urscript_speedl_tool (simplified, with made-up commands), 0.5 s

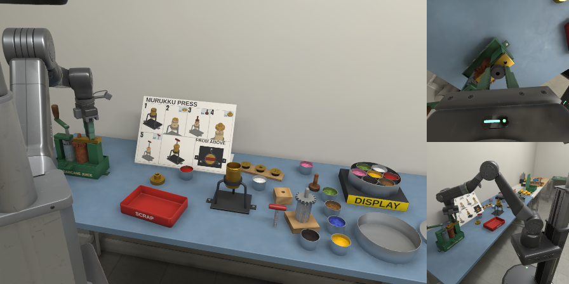R -469 536 1148, 0 100 0, 64 0 -77, 30. Base. Camera 1533, 1 43 90, 100 -3 0

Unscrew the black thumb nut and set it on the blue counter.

speedl(in_tool([0.000, 0.001, -0.002, 0.01, -0.01, -1.68]), a=5)
rq_move(213)
set_base([0.000, 0.000, 0.000])
